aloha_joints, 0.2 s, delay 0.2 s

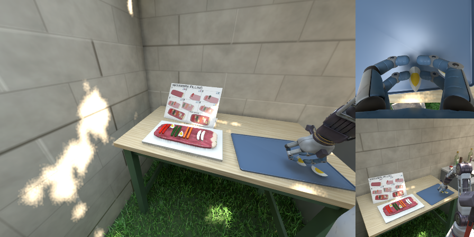R joints 48 19 116 19 28 48, 711 -380 52, 32 -12 -94, -36 -93 0, 12, tips 18 -17 129, 18 12 128, -18 18 130, -18 -18 130. Torso joints 309. Base. Camera 333 186 460, 89 -4 -46, -4 -100 0
[0.832, 0.340, 2.018, 0.339, 0.491, 0.830, 0.10, 0.018, -0.017, 0.129, 0.018, 0.012, 0.128, -0.018, 0.018, 0.130, -0.018, -0.018, 0.130, 0.309, 0.000, 0.000, 0.000]

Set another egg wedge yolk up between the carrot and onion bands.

[0.799, 0.320, 2.015, 0.307, 0.506, 0.892, 0.09, 0.018, -0.017, 0.129, 0.018, 0.011, 0.128, -0.018, 0.012, 0.128, -0.018, -0.012, 0.128, 0.309, 0.000, 0.000, 0.000]
